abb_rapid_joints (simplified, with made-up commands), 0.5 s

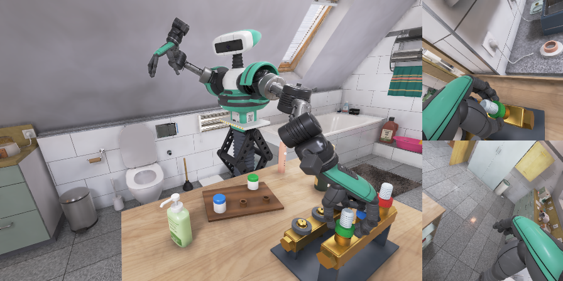R joints 121 18 -78 92 -96 100 -108, 428 32 1396, 0 0 -100, 100 0 0, 96, tips 15 -12 123, 21 106 124, 4 106 125, -13 107 122, -28 104 102. L joints 58 73 -48 38 39 -90 92, 303 808 1074, 1 0 -100, 64 -77 0, 28, tips 15 -22 125, 24 -66 125, 7 -64 126, -10 -40 66, -21 -39 59. Torso joints 397. Base. Camera 678 972 1393, -41 -85 -34, -89 46 -7
T_ROB_R: MoveAbsJ [121.0,17.8,-77.8,91.5,-96.1,100.3,-107.6], v10, fine, tool0;
T_ROB_R: g_MoveTo 96.0;
T_ROB_R: Set_thumb [14.9,-12.0,123.1];
T_ROB_R: Set_index [21.1,105.6,124.2];
T_ROB_R: Set_middle [3.9,106.3,125.3];
T_ROB_R: Set_ring [-12.6,106.7,121.6];
T_ROB_R: Set_little [-28.2,104.3,102.2];
T_ROB_L: MoveAbsJ [58.0,72.7,-47.7,38.4,39.1,-90.3,92.3], v10, fine, tool0;
T_ROB_L: g_MoveTo 28.2;
T_ROB_L: Set_thumb [15.2,-21.9,124.7];
T_ROB_L: Set_index [24.2,-65.8,125.4];
T_ROB_L: Set_middle [6.6,-64.5,126.1];
T_ROB_L: Set_ring [-9.8,-40.4,66.0];
T_ROB_L: Set_little [-21.1,-39.1,59.2];
Set_torso [396.6];
Set_base [0.0,0.0,0.0];

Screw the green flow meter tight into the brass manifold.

T_ROB_L: MoveAbsJ [45.3,83.5,-47.2,53.4,50.9,-80.4,85.8], v150, fine, tool0;
T_ROB_L: g_MoveTo 11.3;
T_ROB_L: Set_thumb [15.2,-32.1,122.6];
T_ROB_L: Set_index [23.0,-62.8,124.4];
T_ROB_L: Set_middle [5.6,-60.9,123.6];
T_ROB_L: Set_ring [-9.8,-40.4,61.3];
T_ROB_L: Set_little [-20.7,-39.1,56.2];
Set_base [0.1,0.1,0.0];
